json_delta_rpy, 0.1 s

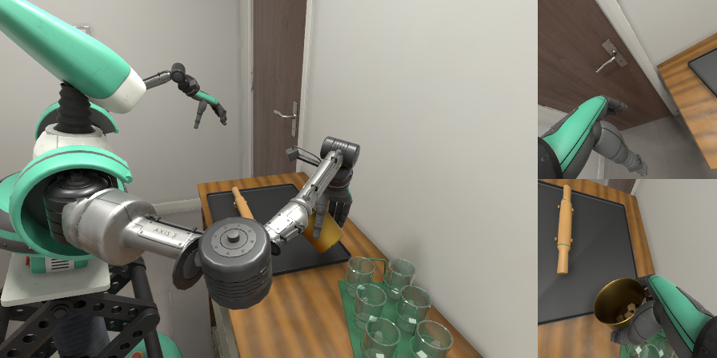R 546 -260 936, -29 -16 -94, 71 62 -32, 76, tips 15 3 125, 21 93 125, 4 93 125, -12 90 122, -27 91 108. L 504 416 1022, 0 0 -100, -100 -7 0, 96, tips 15 12 123, 21 -104 125, 4 -107 126, -13 -107 122, -28 -103 103. Base. Camera 117 -775 1387, 43 79 -44, 88 -47 2

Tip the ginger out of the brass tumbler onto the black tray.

{"right": {"position": {"x": 12.0, "y": -4.3, "z": -2.3}, "rotation": {"roll": -3.6, "pitch": -1.9, "yaw": 0.2}, "grip": 0.64}}
